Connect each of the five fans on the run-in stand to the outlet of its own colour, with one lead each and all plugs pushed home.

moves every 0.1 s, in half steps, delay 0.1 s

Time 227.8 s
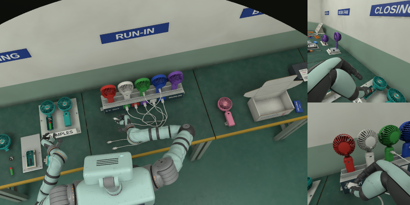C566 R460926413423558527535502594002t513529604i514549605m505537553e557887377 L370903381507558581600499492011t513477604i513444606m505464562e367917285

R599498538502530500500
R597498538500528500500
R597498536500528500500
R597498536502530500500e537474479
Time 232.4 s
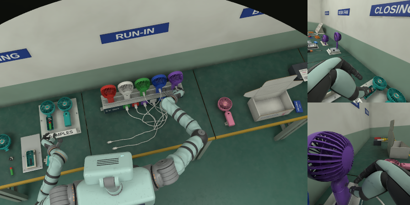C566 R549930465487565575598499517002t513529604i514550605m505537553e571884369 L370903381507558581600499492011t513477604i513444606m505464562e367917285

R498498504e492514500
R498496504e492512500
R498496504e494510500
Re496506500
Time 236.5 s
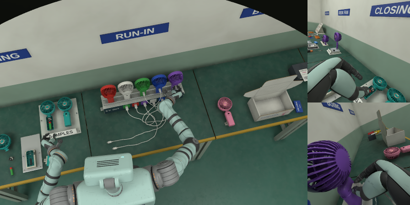C566 R548930468490540591599513505000t509532603i514550605m505537553e562900364 L370902380507558581600499492011t513477604i513444606m505464562e367917285

R502498498t501500500i500499500
R502498496t500499500i500501500
R502498494t500499500i500502500
Rt500499500i500502500
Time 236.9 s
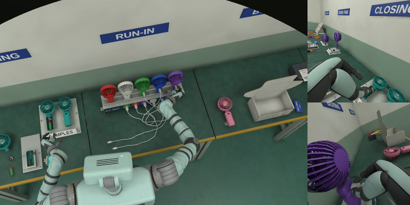C566 R548930468490540591599512506003t509530603i513552606m505537553e563900363 L370903381507558581600499492011t513477604i513444606m505464562e367917285

Rt500498500i500502500
Rt500497500i500502500
R500494496t500498499
R502492488t500498500m500500501
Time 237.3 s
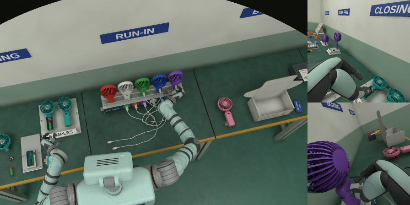C566 R548930467490540591599512506006t509527604i513554605m505537553e563900363 L370903381507558581600499492011t513477604i513444606m505464562e367917285

R503488480t502498501m500499505
R505486478t503497501m500500505
R505488480i499501500m500499503
R503492486m500500502
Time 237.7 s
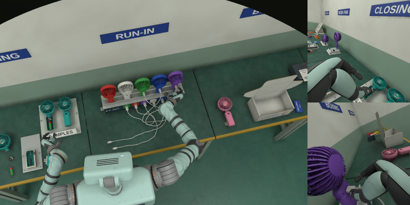C566 R549929464490540591599512506009t510525604i513555605m505537557e566900360 L370903381507558581600499492011t513477604i513444606m505464562e367917285

Rt501499500m500500502
R500496498
Rm500500502
Rm500500502
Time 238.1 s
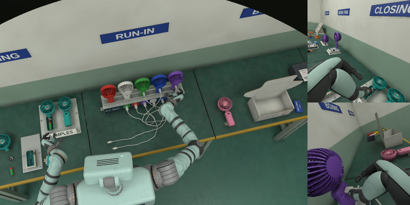C566 R549928462490540591599512506011t512523604i513556606m505537559e567900359 L370903381507558581600499492011t513477604i513444606m505464562e367917285

hold
R502496498m500500502
R502496498
hold
R500496498
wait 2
R500504498512494494500
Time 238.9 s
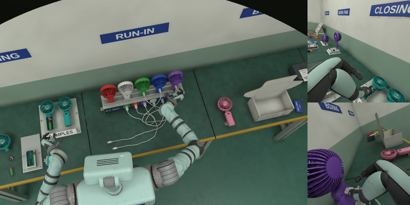C566 R550928462490540591599512506010t512523604i513556606m506536562e567899359 L370903381507558581600499492011t513477604i513444606m505464562e367917285

R500512498524488489500e499514484
R498514498531486487500e497516484
R498514498528486489500
R498508498516492493500
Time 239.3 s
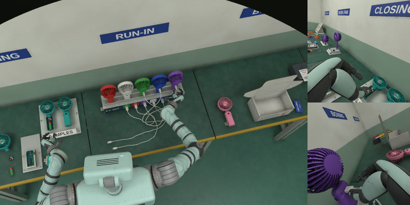C566 R550930463486527595599504514010t512523604i513556606m506536562e567902356 L370903381507558581600499492011t513477604i513444606m505464562e367917285

hold
hold
R500498498t500502501i500496500
R500498500t501504501i501494500
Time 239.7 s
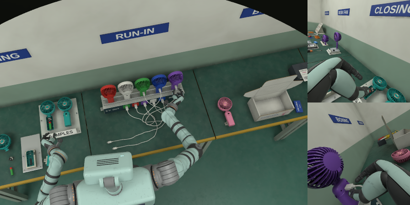C566 R549931463483521596598500518010t512523604i513556606m506536562e566903356 L370903381507558581600499492011t513477604i513444606m505464562e367917285

Rt501504500
R498498500t501506500i501494500
R498498500t500503499i500497499
R500496500t500507498i500494498m500500499
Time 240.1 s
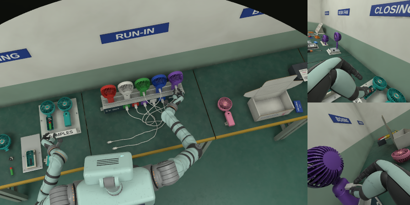C566 R549931463483521596598500518003t513527605i514550606m506536562e566903356 L370903381507558581600499492011t513477604i513444606m505464562e367917285

Rt500501500i500499500m500500501
Rt500503499i501496499m499500500
Rt500505499i501494498m500500498
hold
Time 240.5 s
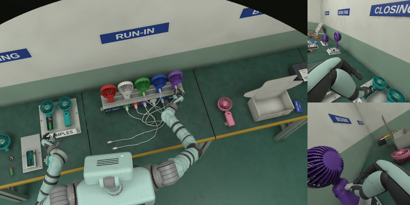C566 R549931463483521596598500517000t513531604i514547605m505536562e566903356 L370903381507558581600499492011t513477604i513444606m505464562e367917285

Rm500500497
Rm500500497
R498496498
Ri501494498m500500497
Rt501503499i501495499
R498496500t500501499i500497499
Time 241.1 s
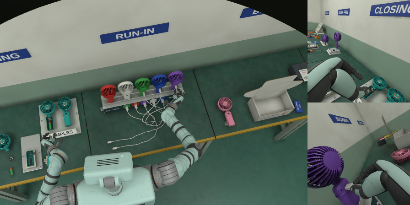C566 R549931463483521596598500517000t513532604i514546605m505537556e566903356 L370903381507558581600499492011t513477604i513444606m505464562e367917285

hold
Rt500502499
Rt500503499i500496499m500500501
R498496502i501495499
R498496504t500505499m500501500
R496496508i501494498m500501499
R496496510m500500498
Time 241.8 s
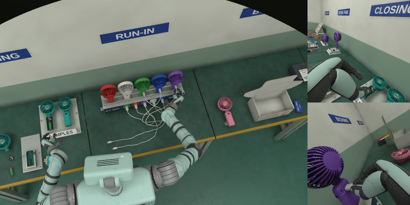C566 R549931464483521596598500517000t513531604i514545605m505537556e566903356 L370903380507558581600499492011t513477604i513444606m505464562e367917285

R494496512m500500498
R493498514
R493498514
hold
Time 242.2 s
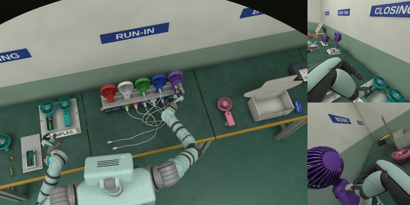C566 R549931464483521596599500517000t513532604i514545605m505537554e565904357 L370902380507558581600499492011t513477604i513444606m505464562e367917285

R491496514
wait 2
R496498504t501503499i501496499
R500498496t501498500i500501500m500500502
R500496494t500493500i499507500m500499506
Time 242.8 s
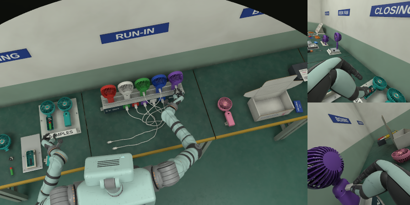C566 R549931464483521596598500517000t512532604i514546605m505537554e565904357 L370902380507558581600499492011t513477604i513444606m505464562e367917285

R500496492t500491501i499509500m500499504
Ri499509500m500500502
Ri499505500m500500502
hold
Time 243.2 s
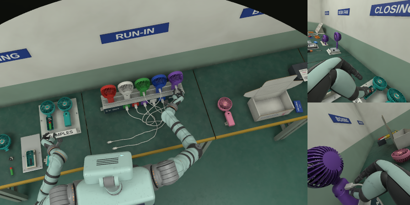C566 R549931463483521596598500518008t513524604i513554605m505537559e566903355 L370903381507558581600499492011t513477604i513444606m505464562e367917285

R500496496
R501484486i500499500m500500502
R497472474500498500500
R477474463494490496500
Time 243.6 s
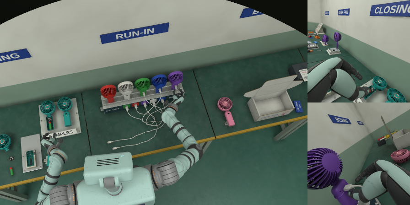C566 R550930462483521596598500517011t513523605i512556605m505536561e568903354 L370903381507558581600499492011t513477604i513444606m505464562e367917285

R458480454490480492500
R440486452486474489500
R428492451484472487500
R424494451484472487500
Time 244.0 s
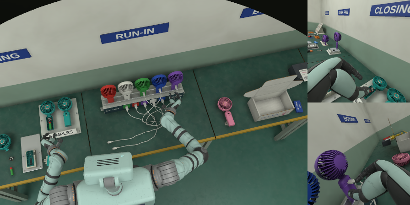C566 R541926452472529592595496530011t513523605i513556605m506536562e574901349 L370903381507558581600499492011t513477604i513444606m505464562e367917285

R424494449484470487500
R424494449482470487500
R422496451482470487500e510482512
R422494451484470487500
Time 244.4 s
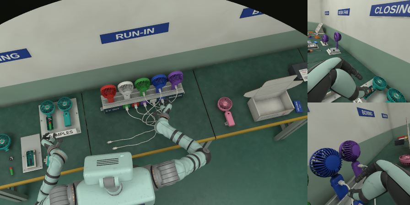C566 R524926441457543579586493550011t513523605i513556605m506536562e577898348 L370903381507558581600499492011t513477604i513444606m505464562e367917285

R424494451482470487500
R422494451482468487500
R422494451482468487500
R422494451482470487500
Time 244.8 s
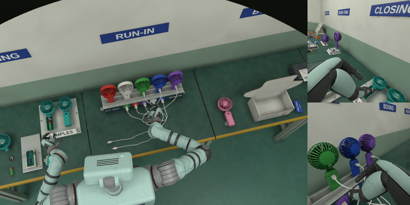C566 R506926430446557562572493569011t513523605i513556605m506536562e577895352 L370903381507558581600499492011t513477604i513444606m505464562e367917285

R424498451482470487500
R426504453482470487500
R430510455484470489500
R440520456490468494500
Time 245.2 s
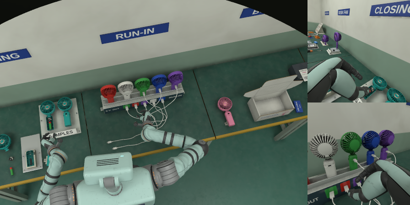C566 R489927419441570541554497584011t513523605i513556605m506536562e572895359 L370903381507558581600499492011t513477604i513444606m505464562e367917285

R448526458494466500500
R455534460498466504500
R459542462500464506500
R463548463500464508500
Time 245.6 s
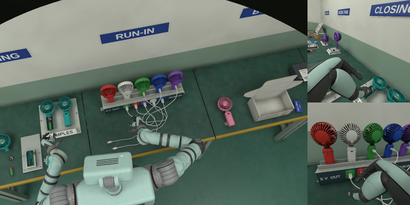C566 R476934410435573522532500595011t513523605i513556605m506536562e569898360 L370903381507558581600499492011t513477604i513444606m505464562e367917285

R465552463500466508500
R465554465502466508500
R465554465502464508500e490502508
R467552465500466508500e485492523
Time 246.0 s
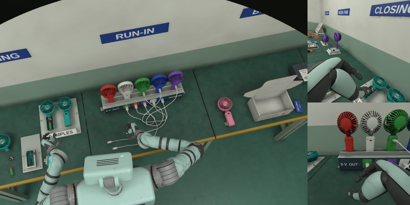C566 R468945402428569504506501600011t513523605i513556605m506536562e568902357 L370903381507558581600499492011t513477604i513444606m505464562e367917285

R469550469500468506500e481496525
R473542473500472506500e479500521
R481532477500478504500e481502515
R491516486500488502500
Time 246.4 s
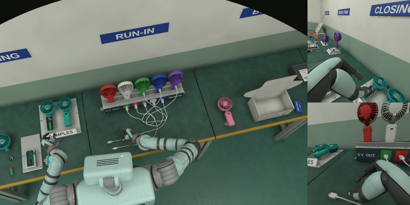C566 R460957394425565486482500598011t513523605i513556605m506536562e563901361 L370903381507558581600499492011t513477604i513444606m505464562e367917285

hold
hold
hold
hold
hold
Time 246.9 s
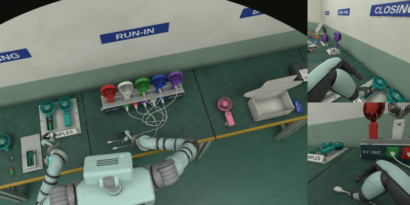C566 R459959392425564482476500597011t513523605i513556605m506536562e562902362 L370903381507558581600499492011t513477604i513444606m505464562e367917285

R500498500
R502498500
hold
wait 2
R480508495498500504500
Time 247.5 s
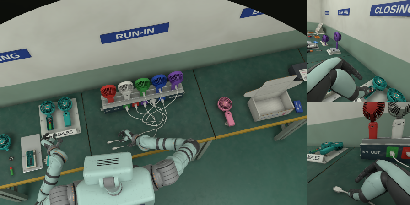C566 R459959393425564482477500597011t513523605i513556605m506536562e562902362 L370903381507558581600499492011t513477604i513444606m505464562e367917285

R458518492496500508500e464524503
R452522490496500508500e456524504
R454524490496500508500e456528494
R462524493498502506500e463532485
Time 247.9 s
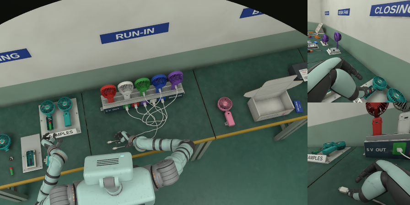C566 R452963392423560480476501597011t513523605i513556605m506536562e556906362 L370903381507558581600499492011t513477604i513444606m505464562e367917285

R474524493500502504500
R484520493500500502500
R492514496
R498506498
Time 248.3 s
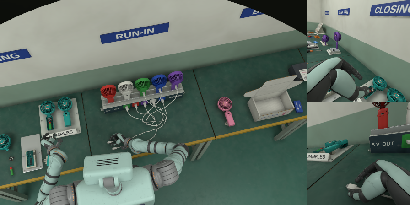C566 R445969390421557480477502597011t513523605i513556605m506536562e549912358 L370903381507558581600499492011t513477604i513444606m505464562e367917285

hold
hold
R500500498t499506499i500496500
hold
R500500498i500496500
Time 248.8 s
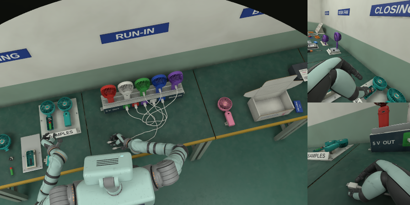C566 R445970390421557480477502597009t513525605i513555605m506536562e548913358 L370903381507558581600499492011t513477604i513444606m505464562e367917285

Rt500504500i501494500
Rt500503500
Rt500503500i501494499
Rt500502499
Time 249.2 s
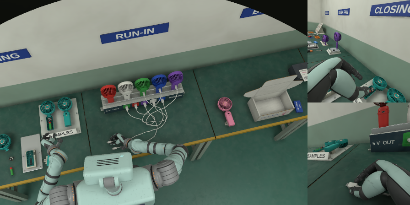C566 R445970390420557480477502597003t513528604i514552606m506536562e548913358 L370903381507558581600499492011t513477604i513444606m505464562e367917285

Rt500506498i501491497m500500499
Rt500511496i501486495m500500497
Rt501512496i502486495
Rt501513496i502486495m500500497
